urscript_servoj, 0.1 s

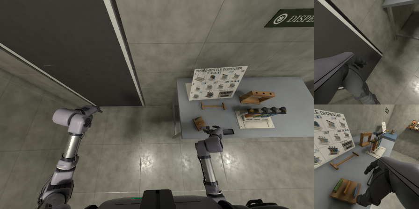R joints -30 8 115 -29 -64 99, 314 -383 142, 36 10 -93, 21 -98 -3, 41, tips 15 8 125, 24 84 126, 5 44 75, -11 41 66, -27 38 60. L joints -6 35 122 29 -88 -2, 394 405 240, -22 22 -95, -92 26 28, 96, tips 15 12 123, 26 -105 124, 5 -106 125, -16 -106 122, -40 -102 103. Torso joints 729. Base. Camera 216 -1 917, 36 -1 -93, -3 -100 0
servoj([-0.5153, 0.1329, 2.0064, -0.5131, -1.1134, 1.7259]) # right
rq_move(147) # right
set_thumb([0.015, 0.008, 0.125]) # right
set_index([0.024, 0.084, 0.126]) # right
set_middle([0.005, 0.044, 0.075]) # right
set_ring([-0.011, 0.041, 0.066]) # right
set_little([-0.027, 0.038, 0.060]) # right
servoj([-0.1127, 0.6138, 2.1223, 0.5112, -1.5436, -0.0422]) # left
rq_move(0) # left
set_thumb([0.015, 0.012, 0.123]) # left
set_index([0.026, -0.105, 0.124]) # left
set_middle([0.005, -0.106, 0.125]) # left
set_ring([-0.016, -0.106, 0.122]) # left
set_little([-0.040, -0.102, 0.103]) # left
set_torso([0.729])
set_base([0.000, 0.000, 0.0000])

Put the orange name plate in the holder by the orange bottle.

servoj([-0.5150, 0.1359, 2.0066, -0.5110, -1.1141, 1.7266]) # right
rq_move(146) # right
set_middle([0.005, 0.044, 0.074]) # right
set_ring([-0.012, 0.041, 0.065]) # right
set_little([-0.027, 0.037, 0.059]) # right
servoj([-0.1110, 0.6097, 2.1221, 0.5082, -1.5459, -0.0442]) # left
set_base([-0.001, 0.010, 0.0016])
